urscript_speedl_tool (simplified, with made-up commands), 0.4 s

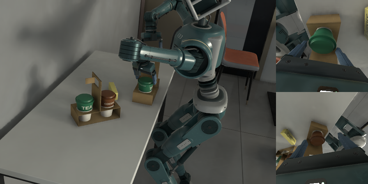R 145 707 1790, 13 95 -29, 92 -1 38, 102. L 113 776 1582, 23 91 34, -86 2 51, 97. Base. Camera 900, 4 48 88, 100 -9 0

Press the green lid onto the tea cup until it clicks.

right: speedl(in_tool([0.000, 0.000, 0.000, 0.00, 0.00, 0.00]), a=5)
right: rq_move(19)
left: speedl(in_tool([-0.009, 0.000, -0.014, 0.00, 0.00, 0.00]), a=5)
left: rq_move(14)
set_base([0.000, 0.000, 0.000])
